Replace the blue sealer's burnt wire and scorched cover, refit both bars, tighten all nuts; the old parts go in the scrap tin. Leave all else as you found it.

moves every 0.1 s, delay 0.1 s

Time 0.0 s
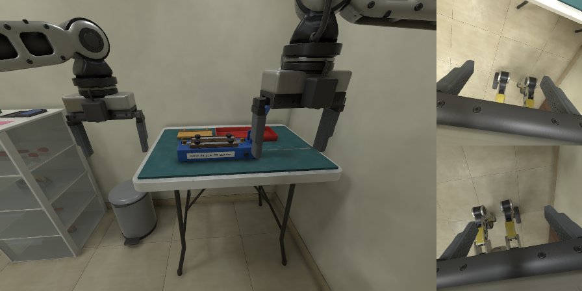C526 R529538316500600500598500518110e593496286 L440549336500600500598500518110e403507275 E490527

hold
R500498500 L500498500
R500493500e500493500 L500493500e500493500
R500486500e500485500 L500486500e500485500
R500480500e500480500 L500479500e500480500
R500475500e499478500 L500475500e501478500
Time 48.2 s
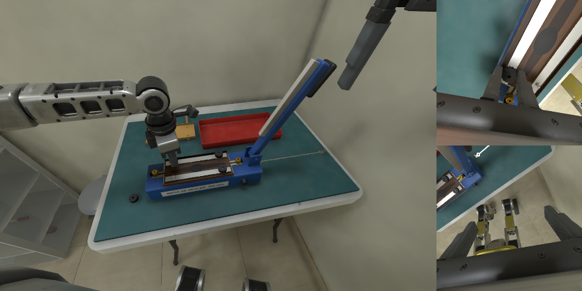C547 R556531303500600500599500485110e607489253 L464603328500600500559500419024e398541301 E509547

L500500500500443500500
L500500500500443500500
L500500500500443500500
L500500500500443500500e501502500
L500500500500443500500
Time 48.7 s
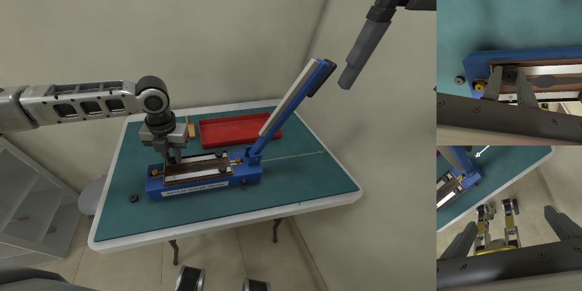C547 R556531303500600500599500485110e607489253 L464603328500600499599500512024e398542300 E509547

L500500500500443500500
L500500500500443500500e500500500
L500500500500443500500
L500500500500443500500
L500500500500447500500
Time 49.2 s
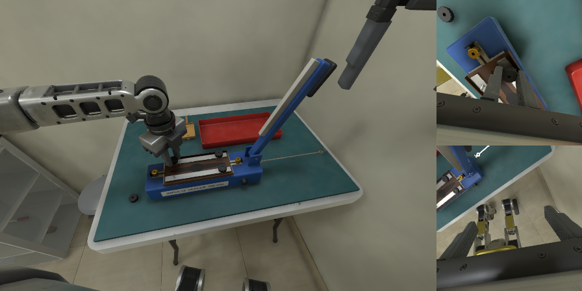C547 R556531303500600500599500485110e607489253 L464602328501600500537500593024e397543300 E509547

L500500500500466500500
hold
hold
hold
L500500500500500500510
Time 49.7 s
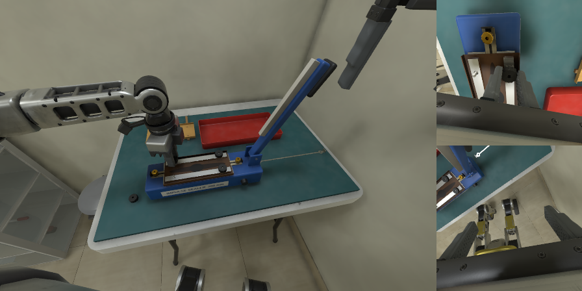C547 R556531303500600500599500485110e607489253 L464602328501600500508500600024e397544300 E509547

L500500500500500500509
hold
hold
L500500500500513500500
L500500500500536500500
L500500500500551500500e500494501
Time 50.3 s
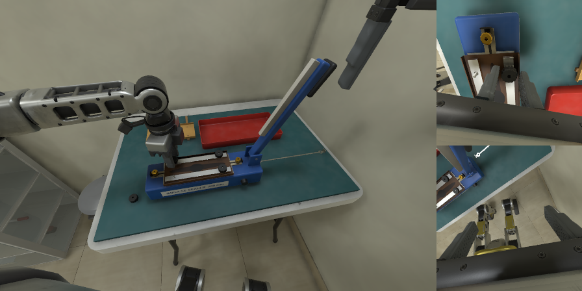C547 R556531303500600500599500485110e607489253 L464602328501600500522500597033e397543300 E509547

L500500500500556500500
L500500500500557500500
L500500500500557500500
L500500500500557500500
L500500500500557500500e500494501
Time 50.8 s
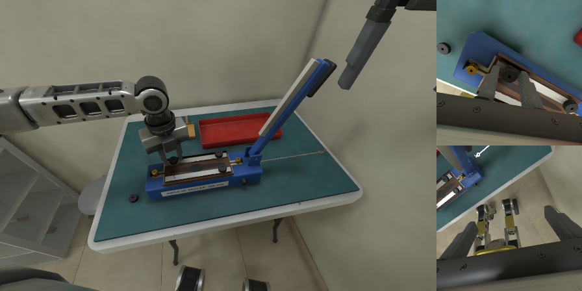C547 R556531303500600500599500485110e607489253 L464602328500600500596500529033e397542300 E509547

L500500500500557500500
L500499501500557500500
L500500500500557500500
L500500500500557500500
L500500500500557500500e501496501
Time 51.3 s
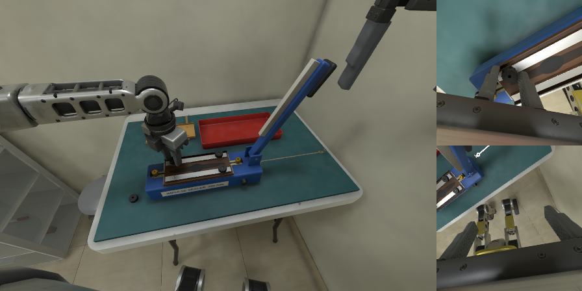C547 R556531303500600500599500485110e607489253 L464602328500600500571500430033e398541301 E509547

L500500500500557500500
L500500500500557500500
L500500500500557500500
L500500500500557500500e501496501
L501500500500557500500
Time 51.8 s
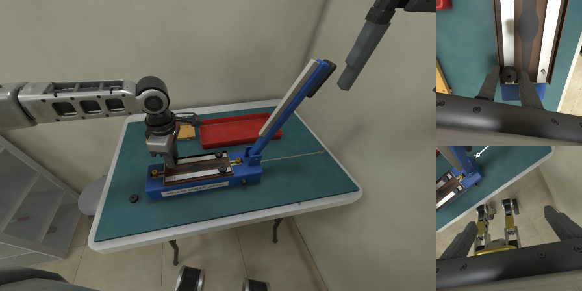C547 R556531303500600500599500485110e607489253 L464603328500600500472500404033e398539301 E509547

L501500500500557500500
L500500500500557500500
L499500500500557500500
L500500500500557500500e499495500
L500500500500544499500
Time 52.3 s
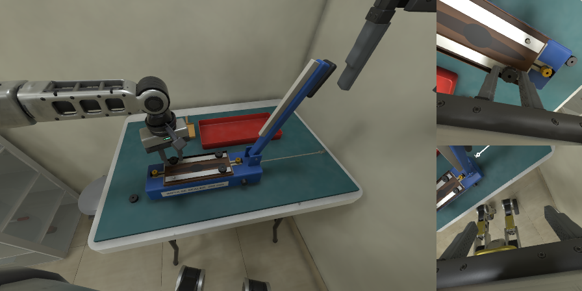C547 R556531303500600500599500485110e607489253 L464603328500600500402500478033e398538301 E509547

L500500500500521499500
L500500500500505500500
hold
hold
L500500500500500500467
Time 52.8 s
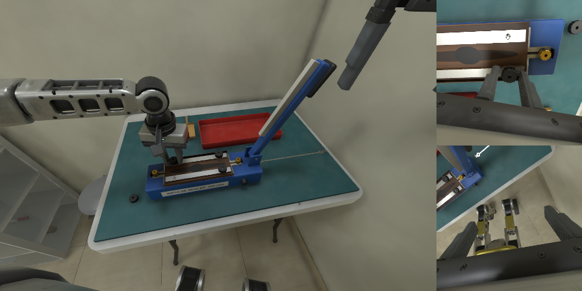C547 R556531303500600500599500485110e607489253 L464603328500600500400500508033e398538301 E509547

hold
hold
L500500500
L500500500500487500500
L500500500500465500500
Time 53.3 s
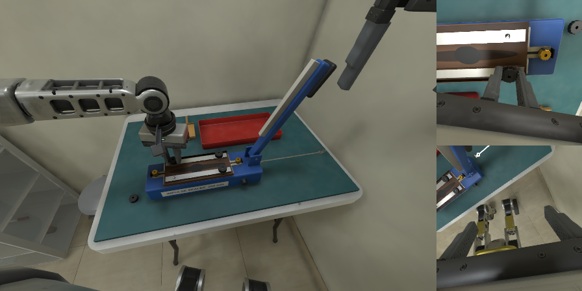C547 R556531303500600500599500485110e607489253 L464603328500600500400500505024e398538301 E509547

L500500500500449500500
L500500500500444500500e500501500
L500500500500443500500
L500500500500443500500
L500500500500443500500
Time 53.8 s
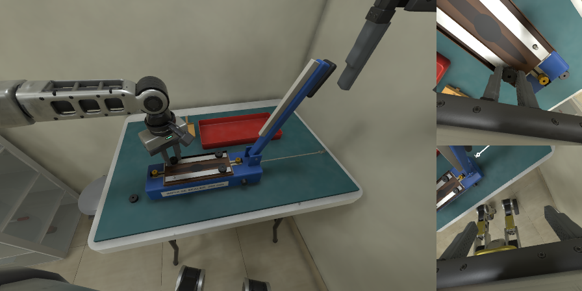C547 R556531303500600500599500485110e607489253 L464603328500600500438500421024e398539301 E509547

L500500500500443500500e502500501
L500500500500443500500
L500500500500443500500
L500500500500443500500
L500500500500442500500e500500500
